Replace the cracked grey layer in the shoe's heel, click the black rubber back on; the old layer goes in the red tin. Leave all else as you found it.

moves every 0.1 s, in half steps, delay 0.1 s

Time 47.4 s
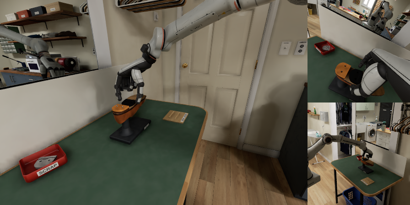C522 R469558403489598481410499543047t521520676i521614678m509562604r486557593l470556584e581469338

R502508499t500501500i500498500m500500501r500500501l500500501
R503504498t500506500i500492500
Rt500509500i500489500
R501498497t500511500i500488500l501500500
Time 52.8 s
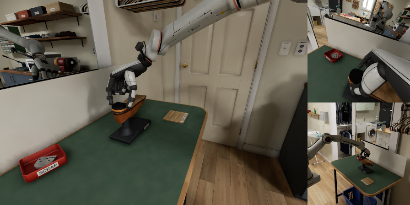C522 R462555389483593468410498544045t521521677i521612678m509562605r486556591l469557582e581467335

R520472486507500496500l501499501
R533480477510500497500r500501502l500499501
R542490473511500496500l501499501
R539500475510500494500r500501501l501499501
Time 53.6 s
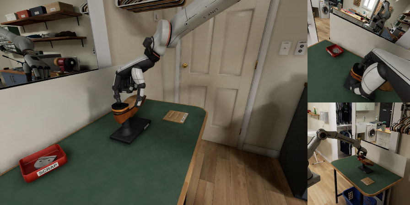C522 R472554383488597479410498544045t522521677i521611678m509562605r486557594l470555584e588457327

R502530496
R503540494
R502548492i500503501
R502548492
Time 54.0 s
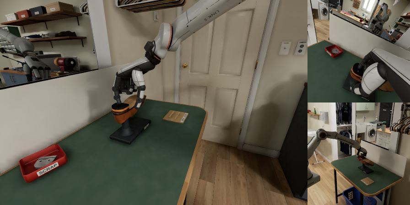C522 R471555384484597481410494544043t522521677i522608677m509562605r486557594l470555584e588457327

R504544491i499506502
R505526493i499507502
R504506495i499508502
R502492499i499508501
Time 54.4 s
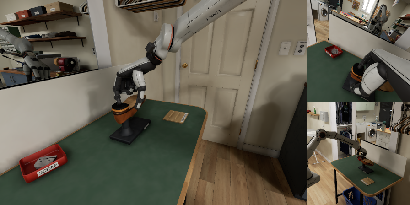C522 R472554384485597481410494544044t522521677i522610678m509562605r486557594l470555584e588456326

R498478504t500499500i499508501
R485474511492500498500t500498500i499506500
R472482516489500501500i500499500
R465500520490500503500i501496499
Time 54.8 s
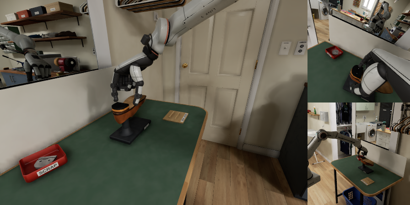C522 R468551385487596476410499544050t522519677i521618679m509562605r486557594l470555584e586460329

R465506520490500506500
R477514516490500506500
R489522509492500507500
R497524502496500505500
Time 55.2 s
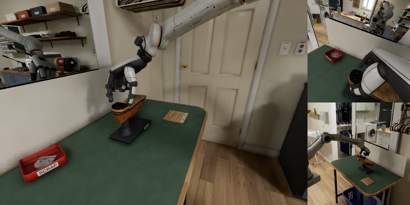C522 R462554389484594469410499544048t522519677i522614678m509562605r486557594l470555584e581467335

R500520500
R502514499
R503506498
R502500496
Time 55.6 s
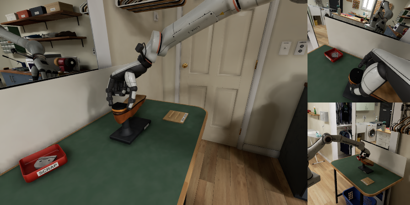C522 R462558389483593468410499544048t522519677i522614678m509562605r486557594l470555584e580468335

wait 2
R502498499
Rt500502500i500497500
Rt500505500i500495500
Ri500495500
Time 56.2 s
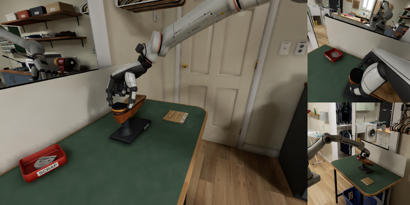C522 R462558389483593468410498544046t522520677i522612678m509562605r486557594l470555584e580468335

Rt500504500i500495500
Rt500504500i500495500
Rt500504500i500495500
Rt500505500i500501500
